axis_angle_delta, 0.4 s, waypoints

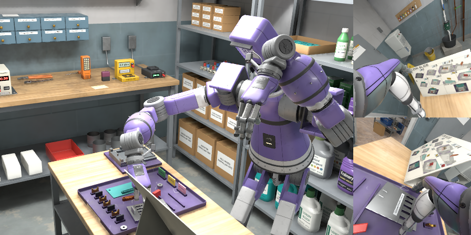R 533 -262 52, 0 -1 -100, 57 82 0, 96, tips 15 -12 123, 23 106 124, 6 106 125, -10 40 66. L 568 124 454, 0 0 -100, -100 0 0, 96, tips 15 12 123, 21 -106 124, 4 -106 125, -13 -107 122. Base. Camera 1483 504 834, -78 -52 -35, -57 82 4

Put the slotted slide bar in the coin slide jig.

right position: 0.2 0.5 -3.4; rotation: 0.11 -0.04 0.99 2.2; thumb: 0.0 0.0 0.0; index: 0.0 0.0 0.0; middle: 0.0 0.0 0.0; ring: 0.0 0.0 0.1
left position: 0.0 -0.1 0.0
base: 0.0 0.0 0.0
